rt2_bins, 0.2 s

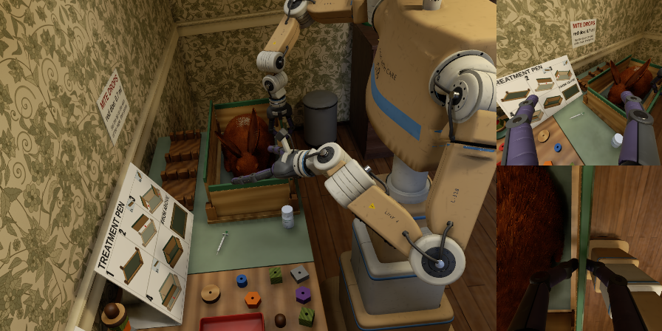R 341 -369 130, -5 -1 -100, -100 1 5, 2, tips 0 -7 145, 0 11 147. L 443 101 377, 71 -60 -37, -65 -76 0, 126, tips 0 75 146, 0 -74 147. Base. Camera 417 891 984, 4 -79 -61, -99 4 -12

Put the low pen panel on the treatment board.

0 128 128 124 128 128 128 255 128 128 128 128 128 128 128 128 128 128 128 128 0 128 128 128 128 128 128 128 128 128
